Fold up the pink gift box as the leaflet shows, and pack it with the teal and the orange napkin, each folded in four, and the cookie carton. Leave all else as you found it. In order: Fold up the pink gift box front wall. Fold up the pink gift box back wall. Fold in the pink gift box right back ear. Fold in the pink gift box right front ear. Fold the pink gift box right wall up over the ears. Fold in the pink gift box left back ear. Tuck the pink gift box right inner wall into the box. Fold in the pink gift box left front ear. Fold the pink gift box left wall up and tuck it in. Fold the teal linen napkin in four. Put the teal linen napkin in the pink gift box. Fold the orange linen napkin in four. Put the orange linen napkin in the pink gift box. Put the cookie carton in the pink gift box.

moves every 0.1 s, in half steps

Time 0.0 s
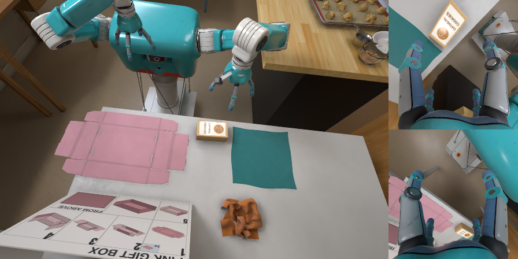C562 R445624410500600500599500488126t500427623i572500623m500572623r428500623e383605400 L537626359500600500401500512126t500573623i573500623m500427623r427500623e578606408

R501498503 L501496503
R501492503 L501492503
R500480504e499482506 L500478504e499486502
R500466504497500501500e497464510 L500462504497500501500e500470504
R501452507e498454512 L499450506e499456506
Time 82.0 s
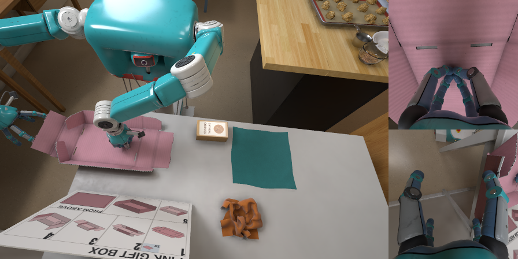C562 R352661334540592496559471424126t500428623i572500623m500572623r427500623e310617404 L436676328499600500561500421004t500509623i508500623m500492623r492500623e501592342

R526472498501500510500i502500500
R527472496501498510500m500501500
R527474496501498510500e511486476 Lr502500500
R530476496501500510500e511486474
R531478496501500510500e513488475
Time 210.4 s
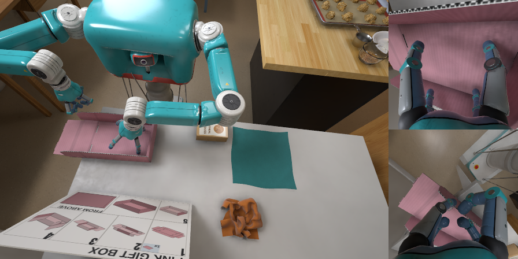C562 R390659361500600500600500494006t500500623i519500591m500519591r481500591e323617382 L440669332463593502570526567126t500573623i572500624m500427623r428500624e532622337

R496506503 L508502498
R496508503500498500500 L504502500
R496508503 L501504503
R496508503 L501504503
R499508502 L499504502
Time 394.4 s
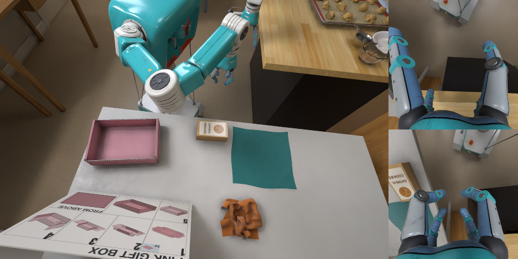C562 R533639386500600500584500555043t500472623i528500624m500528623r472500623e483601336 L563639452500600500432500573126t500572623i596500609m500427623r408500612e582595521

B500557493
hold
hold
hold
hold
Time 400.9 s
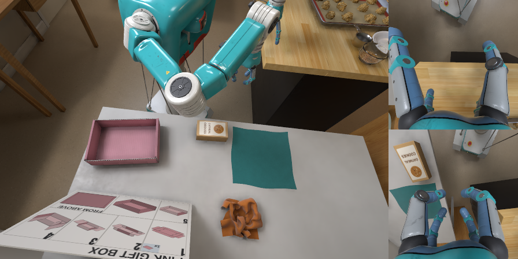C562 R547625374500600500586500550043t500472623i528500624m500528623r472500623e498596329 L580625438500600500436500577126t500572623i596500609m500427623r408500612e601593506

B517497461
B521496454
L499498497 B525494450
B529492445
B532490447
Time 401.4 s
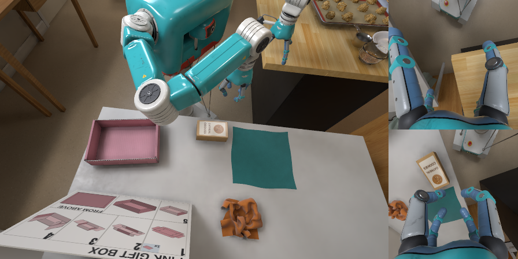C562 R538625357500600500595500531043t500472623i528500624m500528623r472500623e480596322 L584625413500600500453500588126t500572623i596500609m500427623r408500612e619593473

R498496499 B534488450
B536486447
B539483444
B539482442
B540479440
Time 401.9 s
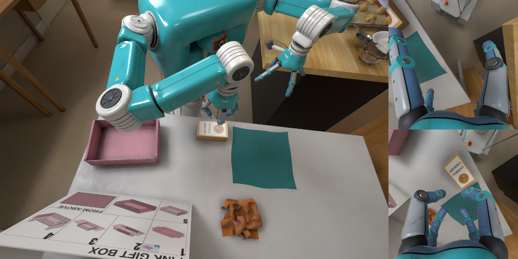C562 R521625332500600500600500500043t500472623i528500624m500528623r472500623e458596317 L583625371500600500482500598126t500572623i596500609m500427623r408500612e634593423

L497496501 B540477442
B538475446
B537473449
B534470454
B531469459
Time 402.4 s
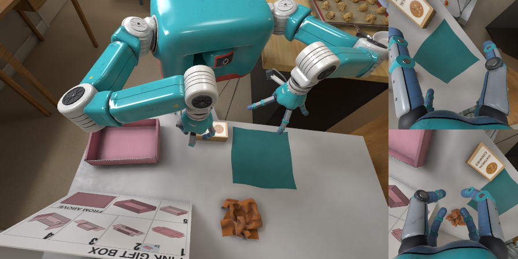C562 R502625314500600500596500473043t500472623i528500624m500528623r472500623e437596317 L572625334500600500510500600126t500572623i596500609m500427623r408500612e635593369

B527466467
B523465474
B519463482
B514461491
L501496503 B509460500
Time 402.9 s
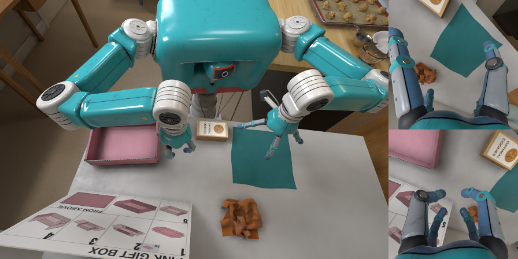C562 R491625305500600500591500459043t500472623i528500624m500528623r472500623e424596319 L562626315500600500524500597126t500572623i596500609m500427623r408500612e629593337

B503459510
hold
R503498504
hold
hold
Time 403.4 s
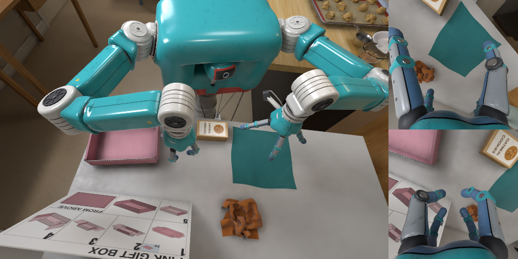C562 R493625303500600500592500462043t500472623i528500624m500528623r472500623e426596315 L564625315500600500522500598126t500572623i596500609m500427623r408500612e630593338

hold
hold
hold
B500500500
Rt500494502i508500502m500505502r491500502
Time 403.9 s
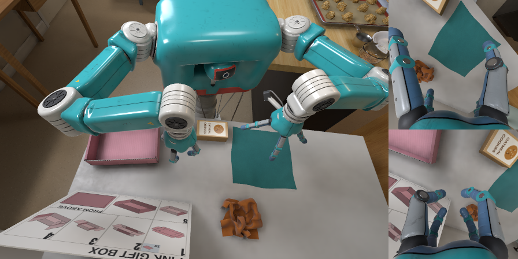C562 R493625303500600500593500462043t500472623i528500624m500528623r472500623e427596314 L565625315500600500521500598126t500572623i596500609m500427623r408500612e631593338

Rt500481504i524500504m500519504r476500504
R493496505t500466503i547500498m500533502r453500498 L495496502
Rt500463498i554500488m500537498r446500488
R502498501t500473496m500529496 L502498501
Rt500486496i522500488r478500488
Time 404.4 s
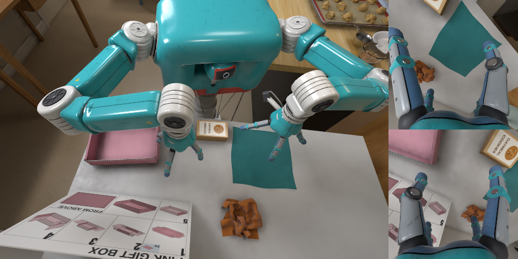C562 R493625303500600500592500462125t500430624i585500617m500569625r415500617e426596315 L564625314500600500522500598126t500572623i596500609m500427623r408500612e630593337

Ri511500492m500507498r489500492
R503496504i509500493r491500493 L502496505
R504498502t500503500m500497499 L503498504t500497500m500503500
R517506498500490500500t500513500m500489500e511494497 L510506494500492500500t500488500m500512500e512492504
R532514495500478500500m500489500e523488492 L518514487500484500500t500488500e521482511
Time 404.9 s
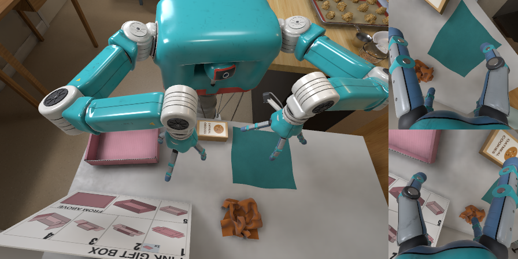C562 R495627303500600500594500466117t500435624i596500609m500565624r404500609e427596315 L566627314500600500518500598117t500565624i596500609m500435624r408500612e631592338

R543516496500474500500t500511500m500489500e530482491 L526518485500480500500t500489500m500510499e525484518
R543518496500474500500t500507500m500489500e533486490 L526518485500480500500t500493500m500510499e521482516
R541518495498474499500t500505500m500489500e534494491 L525518484500480500500t500495500m500511500e519490515
R543520496498474499500t500505500m500489500 L525518484500480500500t500495500m500512500e518506509
R543518496500474500500t500505500m500489500 L526518485500480500500t500495500m500512500
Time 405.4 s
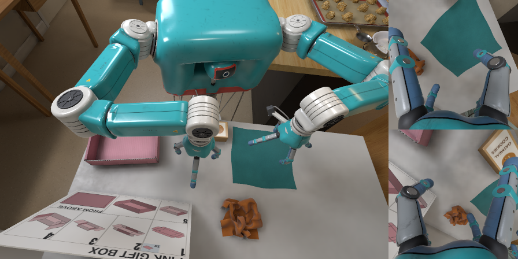C562 R507632301500600500600500490090t500446623i596500609m500550624r404500609e436593312 L573632309500600501499499600090t500554623i596500609m500451623r408500612e636589342

R543520496500474500500t500506500m500489500 L527520483498480499500t500493500m500512500
R541520495500474500500t500508500m500489500 L526520485498480499500t500492500m500512500
R542518493498472499500t500508500m500488500 L525518484500480500500t500492500m500512500
R543518496498472499500t500508500m500488500 L525518484500480500500t500492500m500512500
R543518496500474500500t500508500m500487500 L525518484500480500500t500492500m500512500
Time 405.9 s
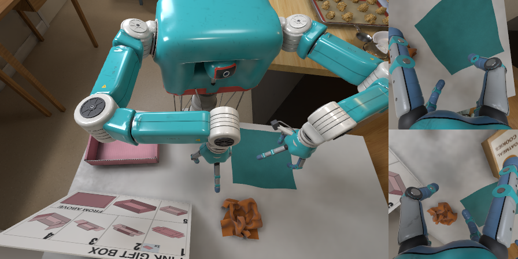C562 R517638299500600500599500514065t500456623i596500609m500535624r404500609e448596310 L579638305500600501482499598065t500544623i596500609m500466623r408500612e640593344

R543518496500474500500t500512500m500494500 L526518485498480499500t500488500m500505500
R541518495498474499500t500512500m500494500 L526520485498480499500t500488500m500506500
R541518495498474499500t500513500 L525520484499480502500t500487500
R541518495500474500500t500505498m500489497 L525518484499480502500t500495498m500510497
R543518496500474500500t500503500m500498500 L526518485500480500500t500497500m500502500
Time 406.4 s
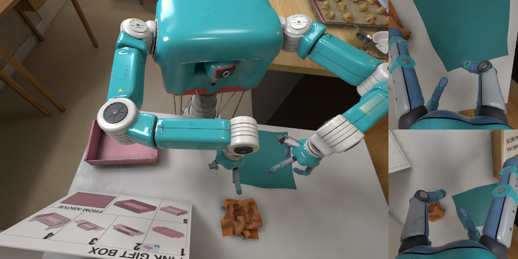C562 R529643298500600500593500537039t500473623i596500609m500525623r404500609e459599310 L586644300500600500464500593039t500527623i596500609m500476623r408500612e643596346

R543520496498474499500t500503500 L526518485500480500500t500495498m500507498
R543520496498474499500m500503501 L525518484500480500500t500487496i497500502m500514494r499500499
R541518495500474500500t500502500 L525518484498480499500t500499500i500500499m500499500r496500496
R539518496500474500500 L525520484498480499500t500502502i501500499m500493502
R534518496498474499500 L525520484500480500500
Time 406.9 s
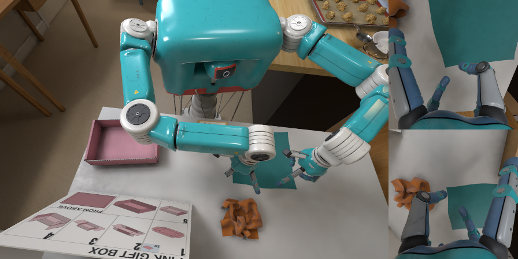C562 R541650296500600501579500561036t500475623i596500609m500525623r404500609e471602311 L594650295500600500445500584032t500524623i596500609m500479622r408500612e644598347

R526520498498484499500 L524518485500480500500t500502501
R518520501 L520518488500482500500
R511522501 L516520491500488500500
R507522499 L510520494r498500498
R504522500 L506522497
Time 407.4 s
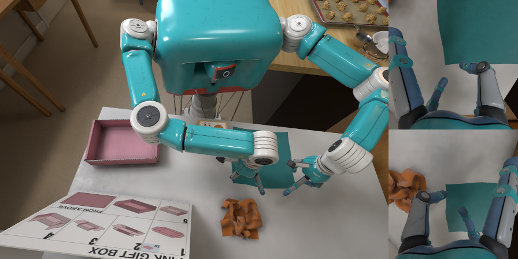C562 R545656295500600500576500564036t500475623i596500609m500525623r404500609e476605312 L598656291500600500437499577036t500525623i597500608m500475623r408500612e645601347

R504522502 L503522499r496500496
R504522502 L503522499
R504520500 L503522499
R504520500 L503522499
R504522500 L504522500
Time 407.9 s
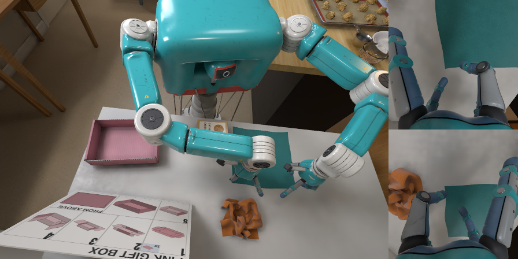C562 R546662295500600500576500564036t500475623i596500609m500525623r404500609e477609313 L599663291500600501437499577036t500525623i597500608m500475623r408500612e645605347

R504522502 L504520497
R505522503 L503520499
R504522500 L503522499
R504520500 L503522499
R502512501 L502512501
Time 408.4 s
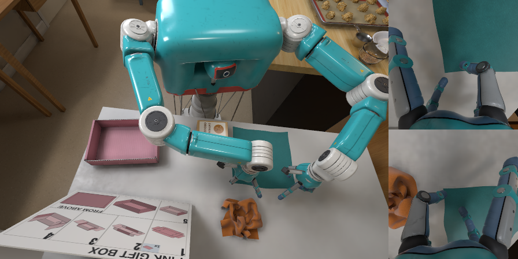C562 R548669295500600500576500564036t500475623i596500609m500525623r404500609e479612314 L600670290500600501437499577036t500525623i597500608m500475623r408500612e644608347

hold
hold
hold
R500502500 L500504500
R501508498 L500508500
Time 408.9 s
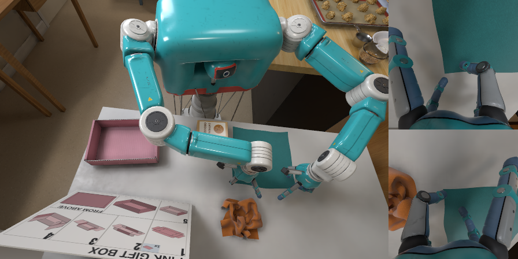C562 R548670294500600500576500564036t500475623i596500609m500525623r404500609e479613314 L600671290500600500437500577036t500525623i597500608m500475623r408500612e644608348

R503510499 L502510501
R502510501 L501510503
R502510501 L501512503
R501510498 L501510503
R501508498 L502508501498500499500
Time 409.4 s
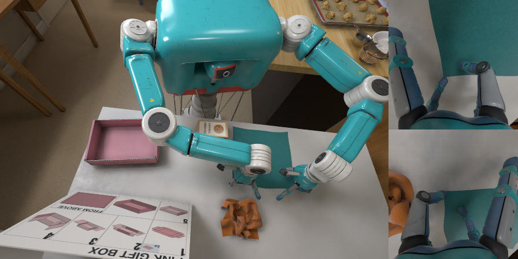C562 R548674294500600500576500565036t500475623i596500609m500525623r404500609e480615315 L601674290500600501437499577036t500525623i597500608m500475623r408500612e644610348

R500504500 L500504500
R499502502 L499502502
R499502502 L499502502
hold
hold
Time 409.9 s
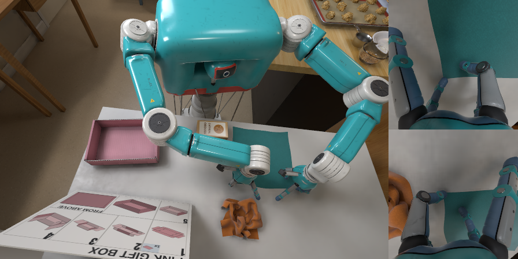C562 R548675294500600500576500564036t500475623i596500609m500525623r404500609e480615315 L601676290500600500437500577036t500525623i597500608m500475623r408500612e644611348

hold
R501500503 L499498502
R501502503 L499500502
R499504502 L499502502
R499504502
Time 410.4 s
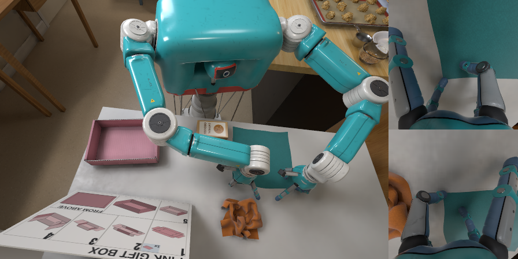C562 R549676294500600500576500564036t500475623i596500609m500525623r404500609e480616315 L600676290500600500437500577036t500524623i597500608m500475623r408500612e644611348

R499506502 L500500500
L500502500
hold
R499504502
L502504501
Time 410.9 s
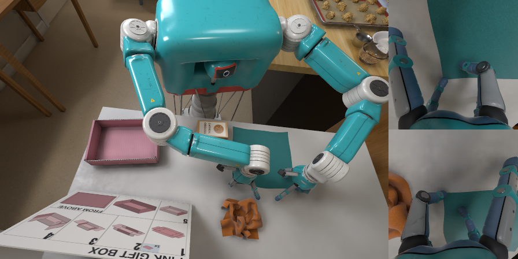C562 R549676294500600500576500564036t500475623i596500609m500524623r404500609e480616315 L600676290500600500437500577036t500524623i597500608m500475623r408500612e644611348

hold
L501502503t500501501
hold
Rm500501500 Lm500500501
hold
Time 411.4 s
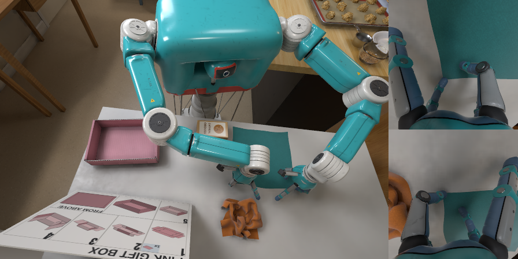C562 R549676294500600500576500564036t500475623i596500609m500525623r404500609e480616315 L600676290500600500437500577036t500524623i597500608m500475623r408500612e644611348

hold
Rt500503499m500496499 Lt500497500m500504499r496500497
R501502503t500510497i498500502m500486495r502500502 L498502504t500492497i496500503m500511496r498500498
R503502504t500517492i496500504m500475488r504500504 Lt500485494i495500504m500520491r501500501
R503502504t500521488i495500505m500470481r507500505 L498502504t500481491i495500504m500525486r505500504
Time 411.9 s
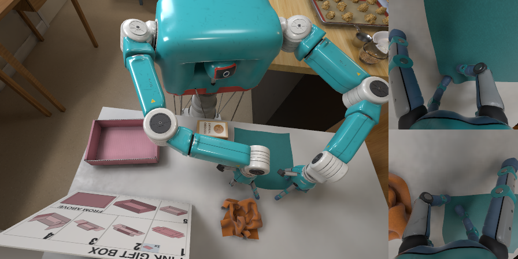C562 R549676294500600500576500564016t500485620i595500610m500513619r405500610e480616315 L600677290500600500437500577019t500517621i594500611m500485620r406500611e644612348

R503498504t500516491i494500505m500477485r506500505 L497498505t500483490i495500504m500524485r505500504
R499496502t500490507i503500497m500515510r496500496 L499496502t500490495i495500504m500514492r505500504
Rt500493506i504500496m500509508r496500496 Lt500492496i495500504m500511494r505500504
Rt500503500i502500498m500496500r499500499 Lt500491496i494500504m500511494r506500504
Rt500517491i498500501m500476484r503500502 Lt500489495i494500504m500513493r504500502
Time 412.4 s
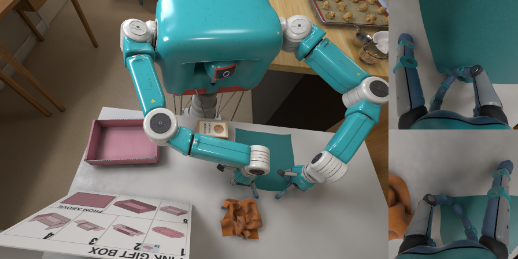C562 R549676294500600500576500564001t500491619i591500613m500505617r409500613e480616315 L600677291500600500437500577000t500509619i586500617m500496615r415500617e644612348

Rt500518491i496500503m500475484r504500503 Lt500488494i494500504m500514492r502500501
Rt500494505i501500500m500512508r500500499 Lt500487493i494500503m500515492r503500502
Rt500488504i509500492m500517507r491500493 Lt500490496m500510496r505500503
Rt500487504i509500493 Lt500493497m500506498
Rt500487504m500511503 Lt500495498i496500502m500503500r502500501
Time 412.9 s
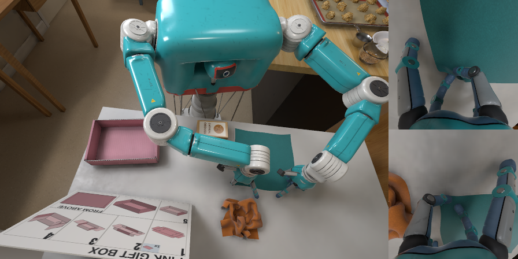C562 R549676294500600500576500565014t500486621i594500610m500513621r407500612e480616315 L600677291500600500437500577000t500508621i579500620m500495618r420500620e644612348

Rt500490503i503500497m500509503 Lt500497499m500501501r501500500
Rt500490503m500508503 Lt500499500i499500500m500498502r500500499
Rt500490503i501500499m500507502r498500498 Lt500500501i504500498m500497502r498500499
Ri503500497m500507503 Li508500496r495500497
Rt500492503i503500497m500507503 Lt500501501i509500495m500498501r493500496
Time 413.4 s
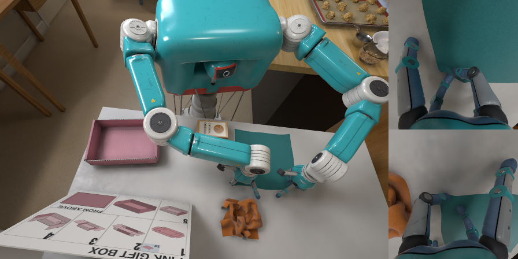C562 R549676294500600500576500565023t500481622i594500610m500517622r405500610e481616315 L600677291500600500437500577002t500507622i582500619m500493621r418500619e644612348

Ri503500497m500507503 Lt500502501i509500495m500498501r493500495
Lt500499500i507500495m500502500r493500496
Rm500507502 L502502501t500497498i502500499m500507497r498500499
Lt500495497i499500500m500509495r505500503
Rt500494503m500508503 Li499500501r505500503
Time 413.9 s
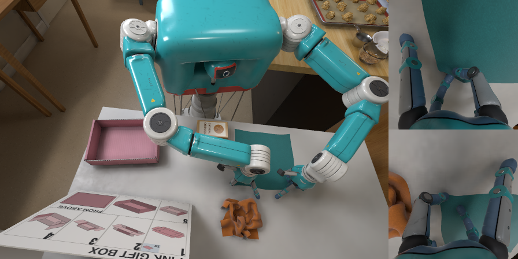C562 R549676294500600500576500565025t500480623i594500611m500518623r405500610e481616315 L600677291500600500437500577000t500507621i586500617m500494621r414500617e644612348

Rt500495503 L502502501i499500500r505500503
Lr506500503
Rm500507502 Li499500500r506500503
Rt500495502 L502504501i495500503r506500503
Li494500503r505500502
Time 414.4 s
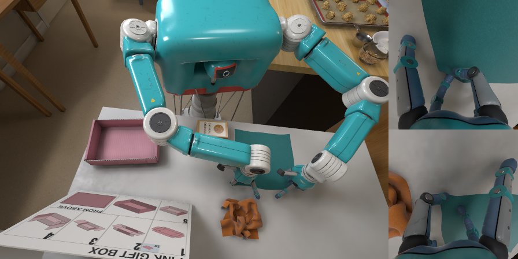C562 R549676294500600500576500565026t500481623i594500611m500520623r405500610e481616315 L600677291500600500437500577000t500507621i583500618m500493621r422500620e644612348

R499504502m500506502 L502502501i494500503
Rm500505502 Li496500502r502500501
Rt500496502 Li496500502
hold
Rm500504502 L502504501
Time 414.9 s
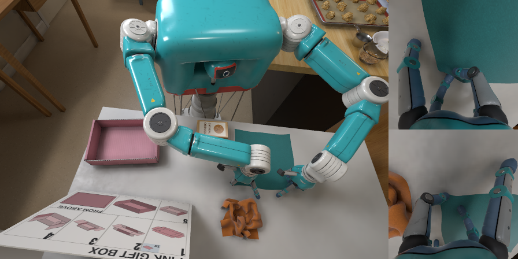C562 R549676294500600500576500565026t500481624i594500610m500520624r405500610e481616315 L600677291500600500437500577000t500507621i576500622m500493621r424500622e644612348

Rt500496501
L502502501
Rm500503501
hold
Rt500497501i503500497
hold
L502504501
Rt500498501m500503501
L502502501
hold
Rm500502501
hold
L502504501
Rt500498501
L502502501
Rm500501501
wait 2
L502504501
Rt500499501
L502502501
R499506502m500501501
hold
R499504502 L502504501
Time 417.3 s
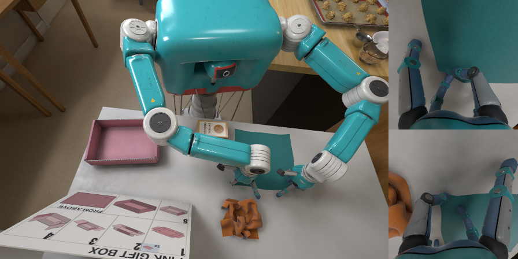C562 R549676294500600500576500564024t500481623i594500610m500519623r405500610e481616315 L600677291500600500437500577000t500507621i576500622m500493621r424500622e644612348

hold
hold
L502502501
hold
hold
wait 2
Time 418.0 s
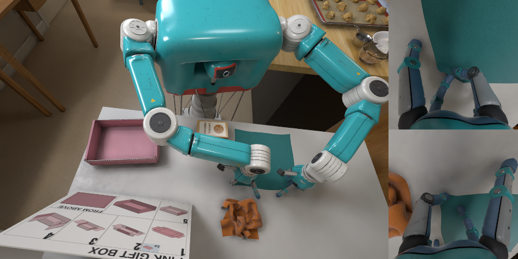C562 R549676294500600500576500565024t500481623i594500610m500519623r405500610e481616315 L600677291500600500437500577000t500507621i576500622m500493621r424500622e644612348

hold
L502504501
Rt500498500m500501500
hold
L502502501
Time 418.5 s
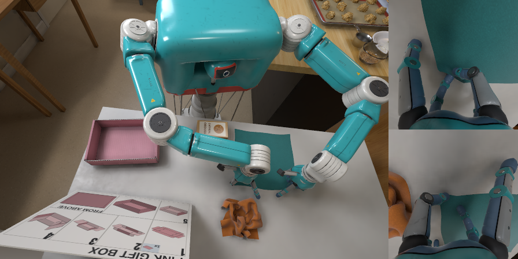C562 R549676294500600500576500565024t500481623i594500610m500519623r405500610e481616315 L600677291500600500437500577000t500507621i576500622m500493621r424500622e644612348

hold
hold
R497504501
hold
Rt500499501 L502504501
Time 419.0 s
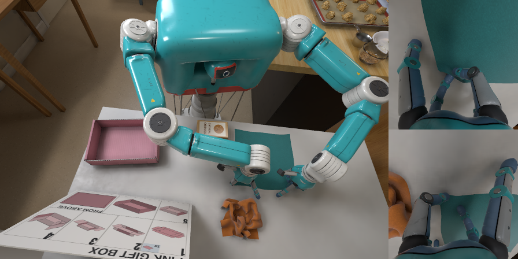C562 R549676294501600500576500565024t500481623i594500610m500519623r405500610e480616315 L600677291500600500437500577000t500507621i576500622m500493621r424500622e644612348

hold
hold
R499506502
Rm500500501
hold
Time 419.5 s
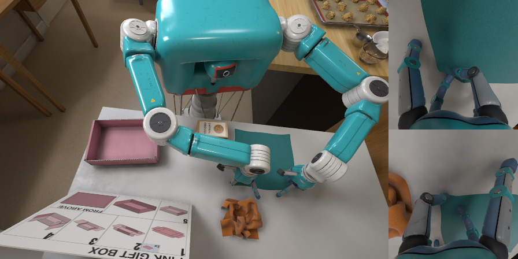C562 R549676294501600500576500564024t500482623i594500610m500519623r405500610e480616315 L600677291500600500437500577000t500507621i576500622m500493621r424500622e644612348

hold
R500500500t500491501m500508501
Rt500487501m500512501
R499498502t500486501m500513501 L502502501
R499494502t500492500m500512500
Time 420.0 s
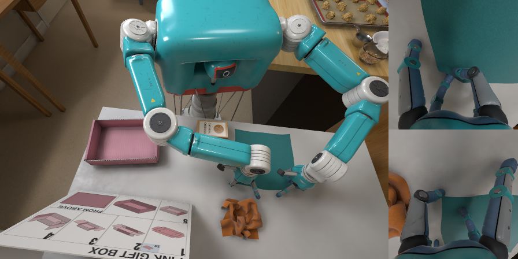C562 R549676294500600500576500564045t500469624i594500610m500527623r405500610e481616315 L600677291500600500437500577000t500507621i576500622m500493621r424500622e644612348

R502492501t500498500m500509500
R502490501500498500500t500503500m500504500
R501490503500486500500t500504500m500497500
R501488503498474499500m500495500
R501488503498468499500
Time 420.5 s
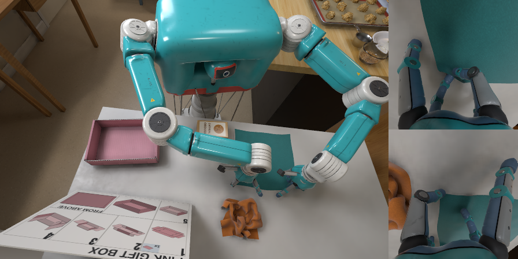C562 R549674295501600500567500574045t500472624i594500610m500530623r405500610e480615315 L600677291500600500437500577000t500507621i576500622m500493621r424500622e644612348

R501488503500468500500m500497500
R499490502502468501500
R497492501500468500500
R497494501500470500500
R497494501499472502500
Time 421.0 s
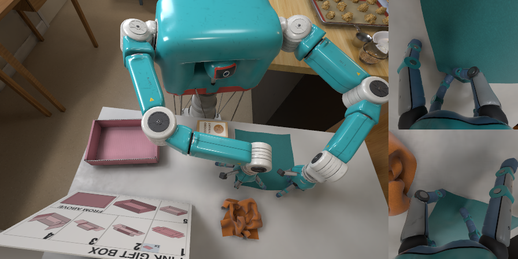C562 R549672295500600500543500590043t500472624i594500610m500528623r405500610e480614315 L600677291500600500437500577000t500507621i576500622m500493621r424500622e644612348

R499496502499482502500
hold
hold
hold
R503500499
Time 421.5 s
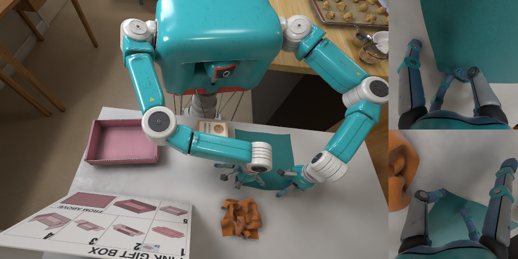C562 R549672295500600500538500592043t500472624i595500610m500528623r405500610e480614315 L600677291500600500437500577000t500507621i576500622m500493621r424500622e644612348

R504504497
R504508497
R503508499
R502506501
R500504500
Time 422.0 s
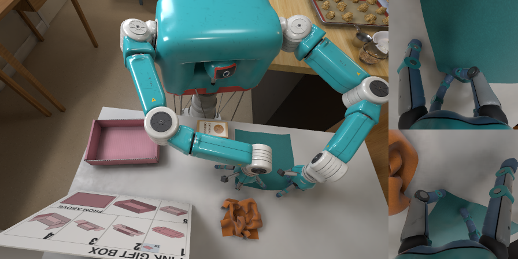C562 R549675294500600500538500592043t500472624i595500610m500528623r405500610e481615315 L600677291500600500437500577000t500507621i576500622m500493621r424500622e644612348

R500502500
R500502500
hold
hold
hold
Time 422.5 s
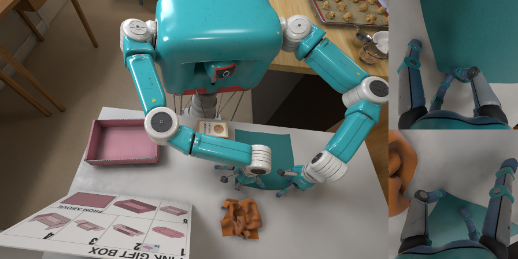C562 R549676294500600500538500592042t500472624i595500610m500528623r405500610e481615316 L600677291500600500437500577000t500507621i576500622m500493621r424500622e644612348

R499500502
hold
R500502500
hold
Rt500501499
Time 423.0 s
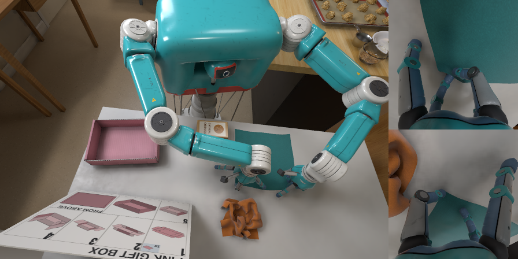C562 R549676294500600500538500592042t500472623i595500610m500527623r405500610e481616316 L600677291500600500437500577000t500507621i576500622m500493621r424500622e644612348

hold
hold
Rt500504500i502500498m500496500
R499502502
Rm500496500
